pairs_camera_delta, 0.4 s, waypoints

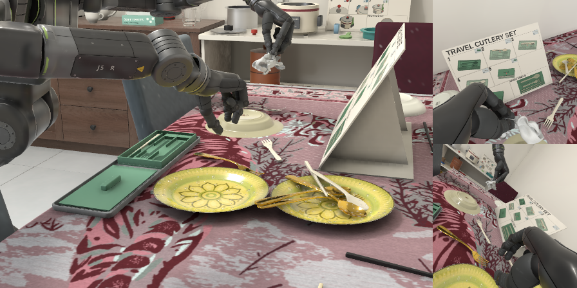R 16 -42 1092, 23 80 55, 59 -56 57, 25, tips 15 27 124, 24 67 125, 6 67 125, -10 40 66, -22 39 60. L 146 -235 1452, -13 99 -9, -94 -10 32, 0, tips 17 -38 126, 24 -49 125, 7 -46 125, -10 -43 56, -22 -42 51. Base. Camera 1197, -1 -95 -32

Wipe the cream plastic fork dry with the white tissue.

R: position x=+0 y=+0 z=+0 grip=+1 thumb thumb_x=+0 thumb_y=+1 thumb_z=+0 index index_x=+0 index_y=+0 index_z=+0 middle middle_x=+0 middle_y=+0 middle_z=+0 ring ring_x=+0 ring_y=+0 ring_z=+0 little little_x=+0 little_y=+0 little_z=+0 | L: position x=-6 y=+31 z=-18 rotation rx=+5.1 ry=-5.1 rz=-2.3 thumb thumb_x=-1 thumb_y=-13 thumb_z=-4 index index_x=-2 index_y=+6 index_z=-3 middle middle_x=-1 middle_y=+3 middle_z=-2 ring ring_x=+0 ring_y=+0 ring_z=+0 little little_x=+1 little_y=+1 little_z=+0 | base forward=+0 left=+0 turn_left=+0.0
